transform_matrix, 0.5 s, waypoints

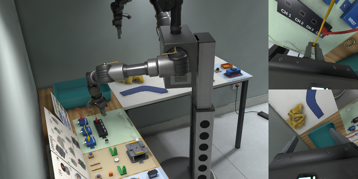R 410 -482 456, 0 0 -100, 0 100 0, 110. L 527 13 80, -16 -15 -98, 64 -77 2, 12. Base. Camera 247 1624 1074, 4 -89 -46, -100 -1 -7
right matrix: -1.000 0.000 -0.001 0.410 0.000 1.000 0.001 -0.482 0.001 0.001 -1.000 0.456; gripper: 0.110
left matrix: 0.751 0.641 -0.158 0.527 0.622 -0.768 -0.155 0.013 -0.221 0.018 -0.975 0.080; gripper: 0.012
base: 0.000 0.000 0.000

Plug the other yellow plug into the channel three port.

right matrix: -1.000 0.000 0.000 0.410 0.000 1.000 0.000 -0.483 0.000 0.000 -1.000 0.456
left matrix: 0.961 0.272 0.041 0.536 0.275 -0.941 -0.198 0.031 -0.015 0.202 -0.979 0.102; gripper: 0.000
